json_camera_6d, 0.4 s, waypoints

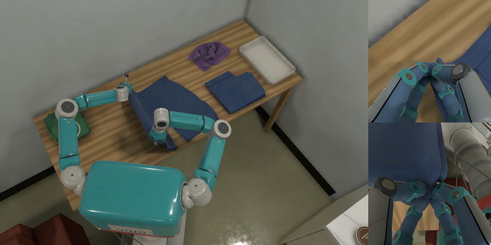R -138 96 1502, -17 55 82, -26 78 -57, 7, tips 0 -14 119, 5 0 122, 0 7 124, -9 0 122. L -337 -212 1747, -3 -30 95, 83 -54 -14, 0, tips 0 6 122, 3 0 125, 0 -6 125, -10 0 119. Base. Camera 2351, 0 -47 -88
{"right": {"position": [-0.138, 0.096, 1.502], "rotation": [0.949, 0.315, -0.012, -0.265, 0.775, -0.574], "gripper": 0.007, "thumb": [0.000, -0.014, 0.119], "index": [0.005, 0.000, 0.122], "middle": [0.000, 0.007, 0.124], "ring": [-0.009, 0.000, 0.122]}, "left": {"position": [-0.337, -0.212, 1.747], "rotation": [-0.559, -0.784, -0.271, 0.829, -0.541, -0.143], "gripper": 0.000, "thumb": [0.000, 0.006, 0.122], "index": [0.003, 0.000, 0.125], "middle": [0.000, -0.006, 0.125], "ring": [-0.010, 0.000, 0.119]}, "base": [0.000, 0.000, 0.000]}

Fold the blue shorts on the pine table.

{"right": {"position": [-0.159, 0.093, 1.504], "rotation": [0.968, 0.249, 0.026, -0.189, 0.792, -0.580], "gripper": 0.000, "thumb": [0.000, 0.010, 0.101], "index": [-0.034, 0.000, 0.077], "middle": [0.000, -0.035, 0.073], "ring": [0.031, 0.000, 0.078]}, "left": {"position": [-0.389, -0.200, 1.741], "rotation": [-0.602, -0.741, -0.298, 0.792, -0.602, -0.103], "gripper": 0.000, "thumb": [0.000, -0.025, 0.094], "index": [-0.040, 0.000, 0.071], "middle": [0.000, 0.038, 0.071], "ring": [0.025, 0.000, 0.085]}, "base": [0.002, 0.004, -0.076]}
